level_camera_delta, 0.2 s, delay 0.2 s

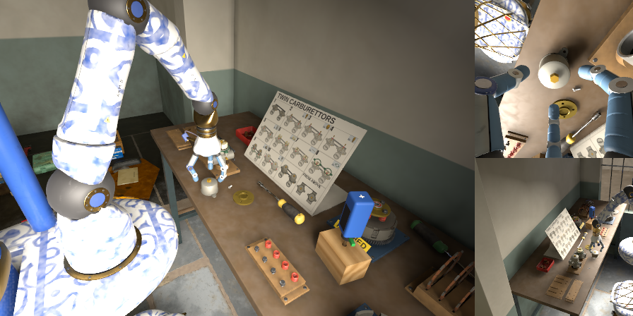R -89 498 710, 0 100 0, 87 0 49, 76, tips 0 -46 147, 40 23 147, -39 23 147. Base. Camera 1410, 1 52 85, 100 -2 0

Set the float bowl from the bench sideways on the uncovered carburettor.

R499517501500498500501t500500500i500501500m500500500 B500500500
